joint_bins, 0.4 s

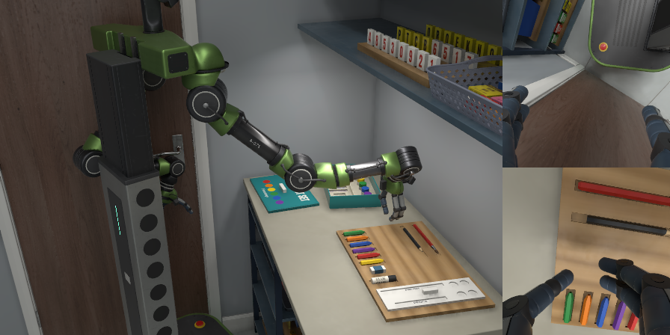R joints 35 41 60 40 -113 79, 604 -509 940, 0 0 -100, -21 -98 0, 29, tips 0 -23 145, 12 23 147, -12 23 147. L joints 1 -48 125 0 -104 -1, 128 221 768, 21 0 -98, -98 0 -21, 126, tips 0 75 145, 12 -74 147, -12 -74 147. Torso joints 652. Base. Camera -681 -1585 1857, 51 76 -41, 82 -57 -4

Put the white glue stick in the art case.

128 128 127 128 128 128 58 128 128 128 128 128 128 128 128 128 128 128 128 128 128 128 255 128 128 128 128 128 128 128 128 128 128 116 136 88
